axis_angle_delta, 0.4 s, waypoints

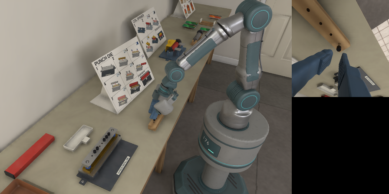R 476 -119 84, 31 -5 -95, 29 96 5, 19. Base. Camera 940 584 820, -41 -69 -60, -88 47 6

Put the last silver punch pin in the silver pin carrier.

position: -0.1 -0.2 -2.8; rotation: 0.28 0.94 -0.21 0.1
